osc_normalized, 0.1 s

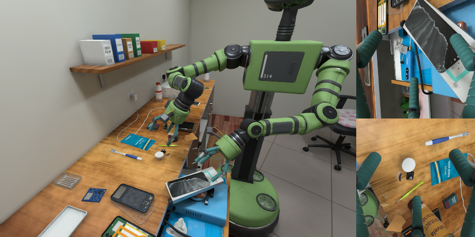R 484 -447 973, 19 -49 -85, 31 -79 53, 92. L 542 -265 899, 49 -66 -57, -87 -29 -41, 92. Camera 988 -218 1350, -84 -27 -48, -29 96 -2

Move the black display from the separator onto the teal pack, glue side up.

[0.000, 0.000, 0.000, 0.000, 0.000, 0.000, -0.80, 0.000, 0.000, 0.000, 0.000, 0.000, 0.000, -0.80]
